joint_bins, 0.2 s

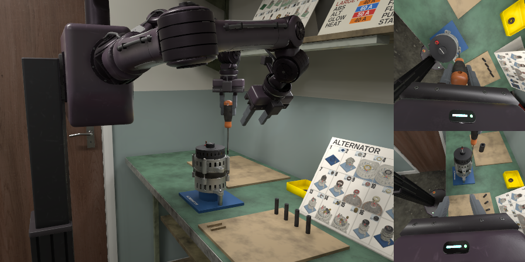R joints 126 83 -118 107 -71 46 35, 427 -276 365, 1 71 -71, 100 -1 0, 50. L joints 124 8 -117 85 -71 35 36, 511 16 354, 0 0 -100, 78 -63 0, 31. Torso joints 889. Base. Camera -93 -1052 494, 40 90 -17, 91 -41 0

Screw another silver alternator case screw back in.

127 128 127 128 129 127 128 115 127 127 127 126 128 129 211 54 130 128 128 128
